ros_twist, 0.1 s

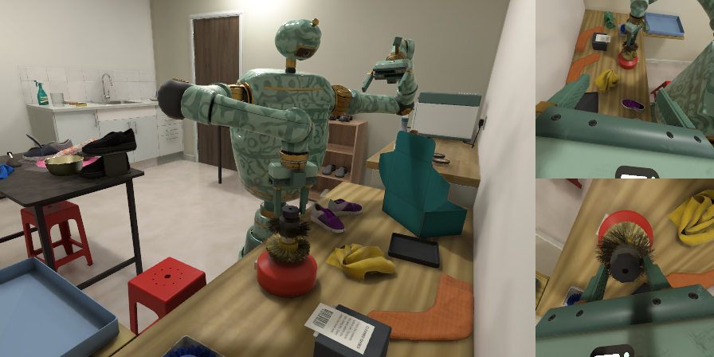R 453 -247 207, -1 -1 -100, 23 97 -1, 58. L 313 201 505, 30 -74 -60, -94 -32 -8, 110. Base. Camera 1029 -668 527, -81 49 -32, 51 86 3

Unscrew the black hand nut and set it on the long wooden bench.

right_twist: {linear: {x: 0.000, y: 0.000, z: 0.000}, angular: {x: -0.01, y: -0.04, z: -2.05}}
right_gripper: {position: 0.058}
left_twist: {linear: {x: 0.000, y: 0.000, z: 0.000}, angular: {x: 0.00, y: 0.00, z: 0.00}}
left_gripper: {position: 0.110}
cmd_vel: {linear: {x: 0.000, y: 0.000}, angular: {z: 0.00}}
